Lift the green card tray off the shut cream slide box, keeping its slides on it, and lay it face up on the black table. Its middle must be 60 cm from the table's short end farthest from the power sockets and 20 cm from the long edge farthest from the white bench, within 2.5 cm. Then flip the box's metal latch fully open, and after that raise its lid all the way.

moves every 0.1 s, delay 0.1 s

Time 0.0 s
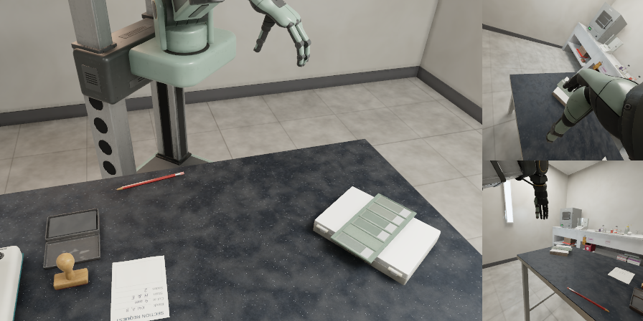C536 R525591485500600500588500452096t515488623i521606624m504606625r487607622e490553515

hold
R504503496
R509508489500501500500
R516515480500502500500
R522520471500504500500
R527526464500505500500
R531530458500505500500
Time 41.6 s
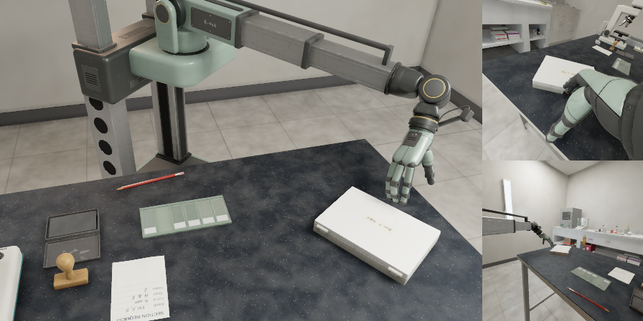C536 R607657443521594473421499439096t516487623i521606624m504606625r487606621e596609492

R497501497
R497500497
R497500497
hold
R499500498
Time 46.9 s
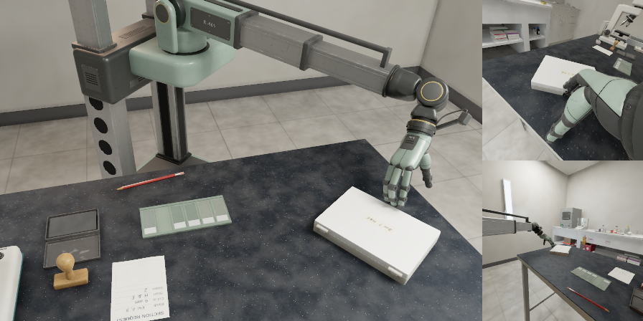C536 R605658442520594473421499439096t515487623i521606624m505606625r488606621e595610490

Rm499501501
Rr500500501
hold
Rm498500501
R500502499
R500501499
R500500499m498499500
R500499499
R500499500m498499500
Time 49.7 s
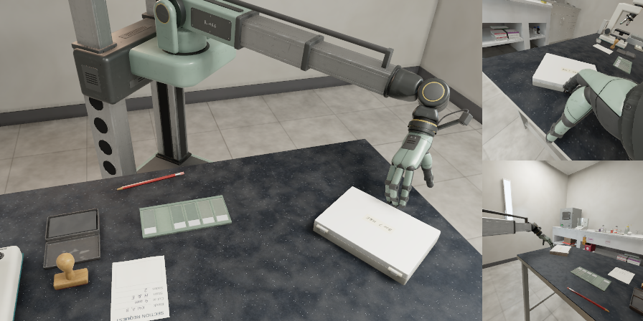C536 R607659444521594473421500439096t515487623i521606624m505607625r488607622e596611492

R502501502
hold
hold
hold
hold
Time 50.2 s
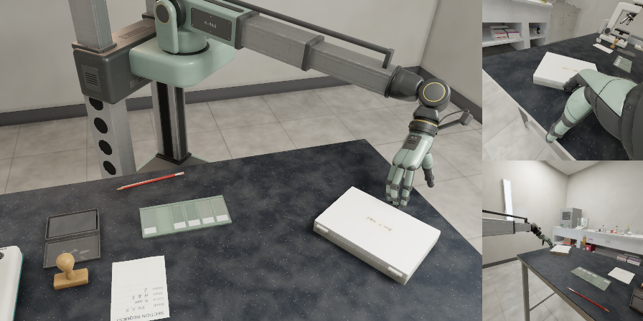C536 R608660445521594473421500439096t515487623i521606624m504606625r488607622e597612493

R501501501
R501502501
R502504502
R501506501
R501506501
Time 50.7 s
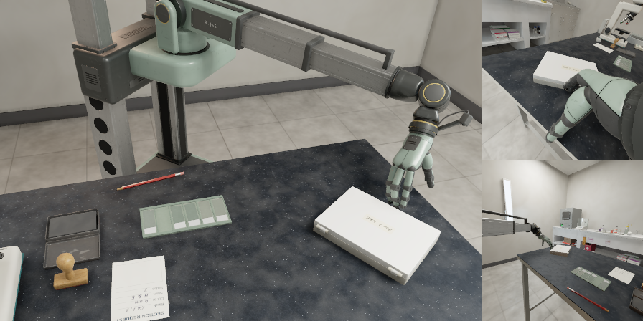C536 R608661445521594473421500439096t515487623i521606624m504606625r488607622e597612493

R500507500
R500505499
R499505499
R499503499
hold
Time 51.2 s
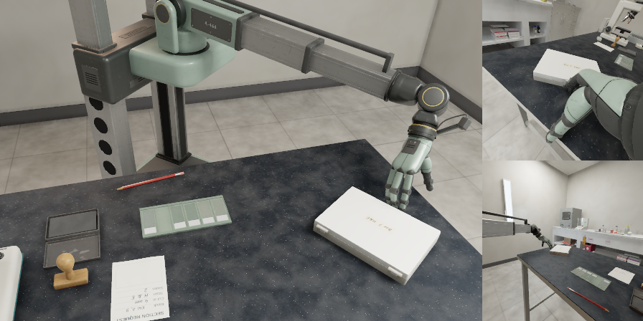C536 R608663445521594473421500439096t515487623i521606624m504606625r488607622e597615493

R500501500
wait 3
R499499499
R499497498
R499491498
R498485498500500500500
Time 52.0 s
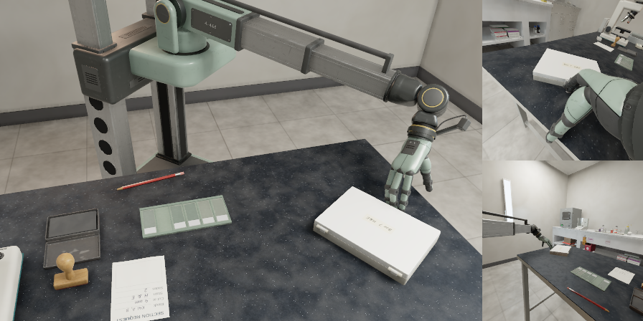C536 R608663445521594473421500439096t515487623i521606624m504606625r488607622e597615493

R494477498499500502500
R487473496498499505500
R472478492495499511500
R458486488493498516500
R451494485491498520500
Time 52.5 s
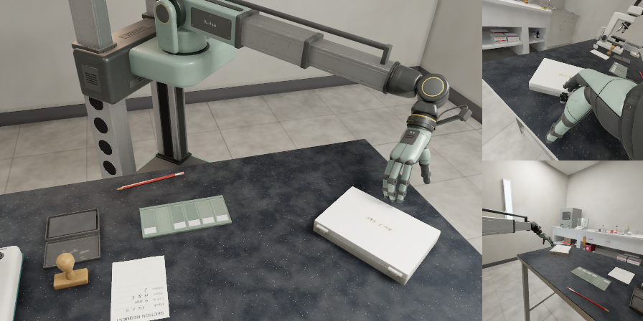C536 R603655443515594470422493438096t515487623i521606624m504606625r488607622e595609493

R451497485490497521500
R462498486490497522500
R474497489490497522500
R486497490490498522500
R492497492491498520500
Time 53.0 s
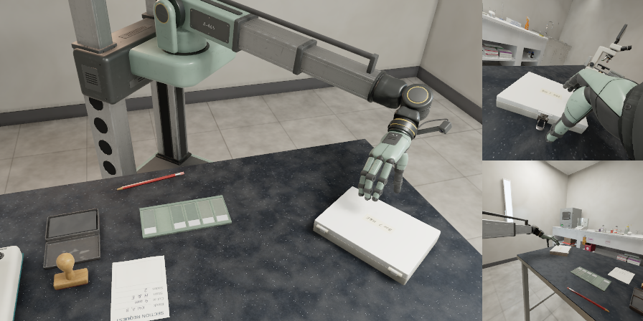C536 R586654437492591459430466438096t515487623i521606624m504606625r488607622e588616493

R495498493492498518500
R496498494493498516500
R497499495494498514500
R497499495495499512500
R498499496496499509500
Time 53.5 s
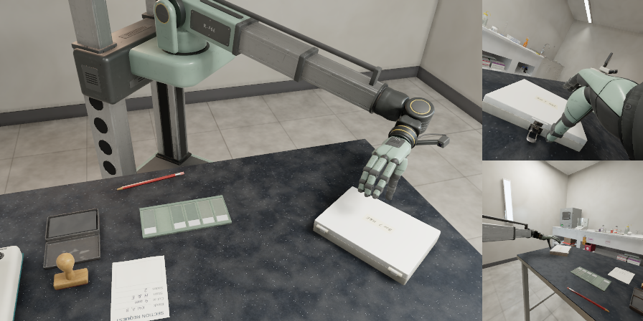C536 R583653434470580449444442441096t515487623i521606624m504606625r488607622e591624494

R498499497497500506500
R499499498498500504500
R499499499
hold
hold
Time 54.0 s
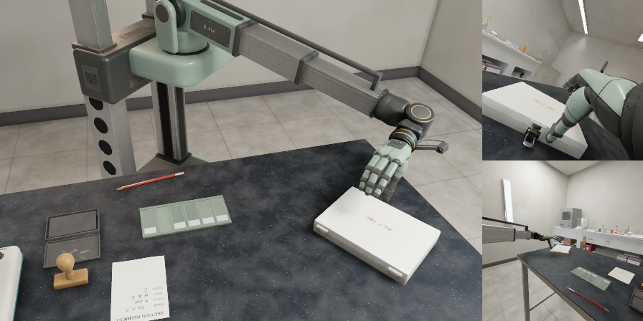C536 R582652433464576446449435443096t515487623i521606624m504606625r488607622e592628493

R498500499
R496501497500499499500
R495501496
R495501496
R497500497
R498499498
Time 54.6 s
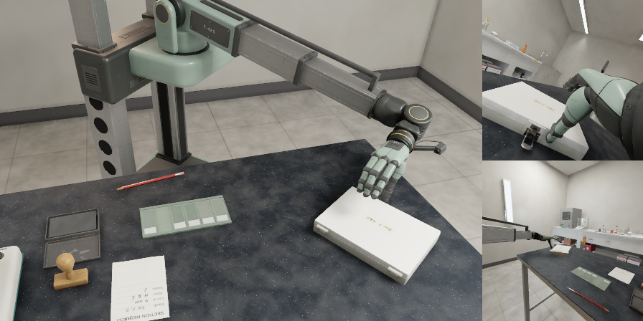C536 R581652432465576445449436443096t515487623i521606624m504606625r488607622e590628493

hold
R499499499t500501500
hold
Rt499502501
hold
Rt499503501
hold
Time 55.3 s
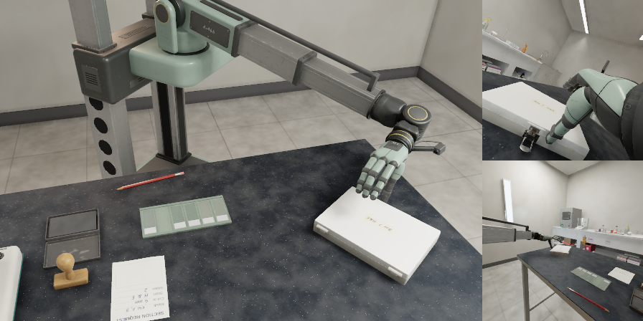C536 R580652431466576445449436443096t515486622i521606624m504606625r488607622e589628492

R499497499501500499500t500504501
R498494498
R498490497502500498500
R497488497503500497500
R496485496505500496500t499505501
R495482495506500494500
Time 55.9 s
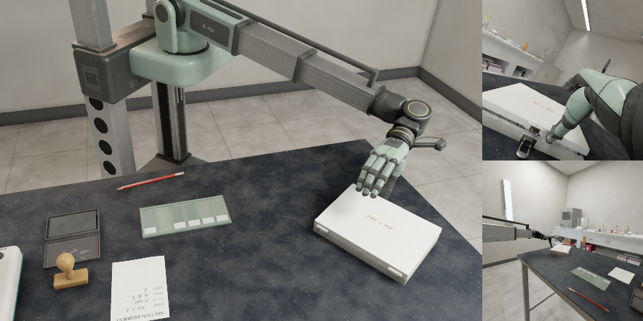C536 R580650431468579447447439441096t515486622i521606624m504606625r488607622e589625492

R493479493506500493500
R492478491506499492500t500505501
R490476489506499491500t500505501
R488475488507499491500t500506501
R486474485507498490500t500504501
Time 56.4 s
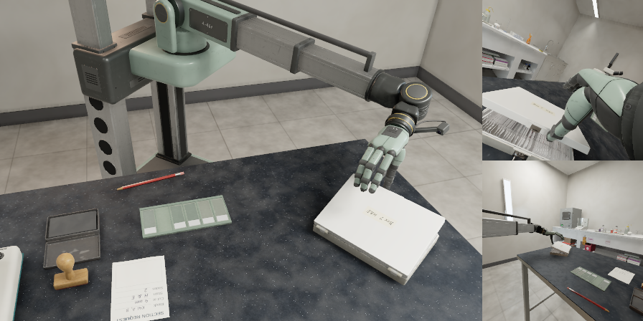C536 R578642429477586455442450436096t515489623i521606624m504606625r488607622e584612488

R483474483507498489500
R481474480508498488500
R478474478508499487500
R477476476508499487500
R475478474508499487500
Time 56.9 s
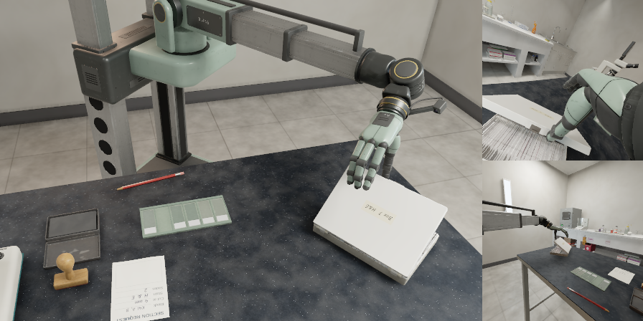C536 R573633423490593463437466430096t515488623i521606624m504606625r488607622e574597481

R474481473508499487500
R473484472508499487500
R472486471508500487500
R472490470508500487500
R471493469508500487500
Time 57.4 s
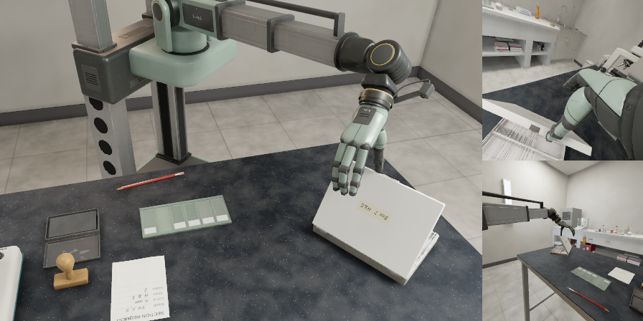C536 R563624412510597476434489426096t516488623i521606624m504606625r488607622e559583468

R471496469508500487500
R470499469509500487500
R471502469508500487500
R472505470508501487500
R474508472507501488500
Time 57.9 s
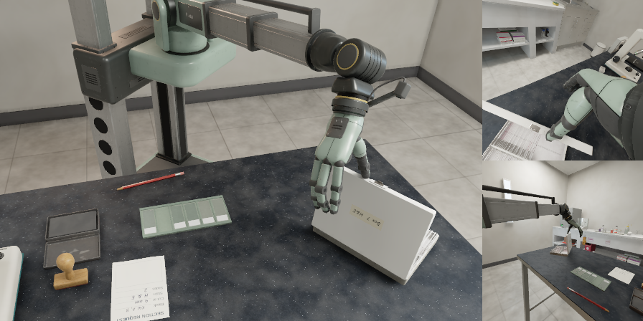C536 R552623401528595488434510426096t516489623i521606624m504606625r488607622e543576453

R476510474507501489500t498503500
R477511476506501490500
R479512477506501491500
R481513479506501492500t498503501
R484513481506500493500
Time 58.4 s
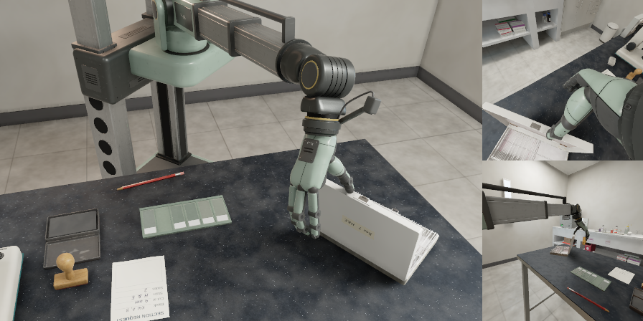C536 R543626391543590497435528429096t516491623i521606624m504606625r488607622e528577439

R485513484505500494500
R488512487505500495500
R490511489504500496500
R492510491504500497500t498500500
R494509493503500498500t498500499
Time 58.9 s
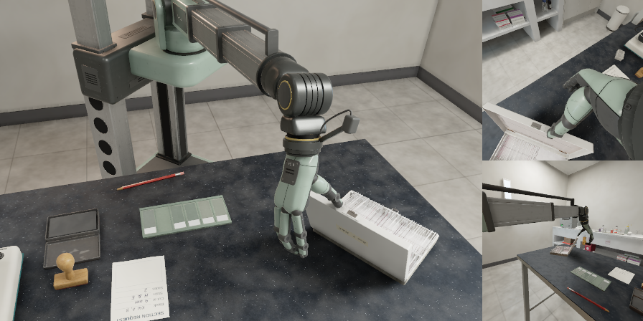C536 R538630385550586503438538431096t516493624i521606624m504606625r488607622e519579429

R495507494503500498500
R498505496
R499503498t498502501
Rt499502501
hold
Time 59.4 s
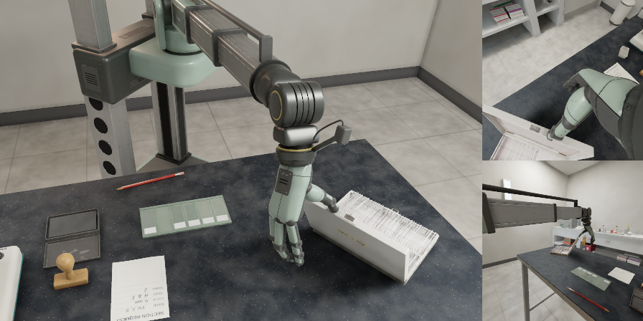C536 R536632384552585506439542433096t515490623i521606624m504606625r488607622e516581425

hold
hold
Rt499502500
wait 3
Rt499503501
hold
Rt499503501
hold
Rt499502500
hold
hold
R500500500
R499495498
R497489497
R494478499
